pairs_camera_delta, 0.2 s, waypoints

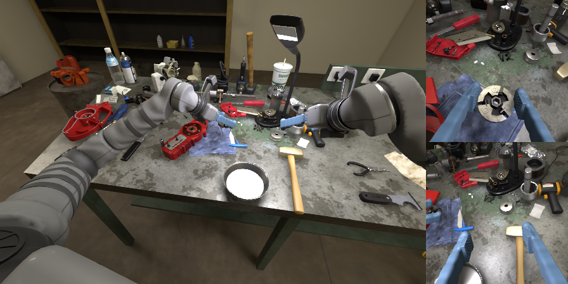R 258 -50 530, -4 2 100, 100 4 4, 80. L 51 -88 701, 61 18 77, 59 55 -59, 54. Camera 532, 0 -73 -68

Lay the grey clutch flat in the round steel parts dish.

R: position x=+0 y=-11 z=+49 rotation rx=+1.3 ry=+8.7 rz=+4.0 | L: position x=+18 y=+44 z=-48 rotation rx=-0.5 ry=+4.8 rz=+4.4 grip=-10
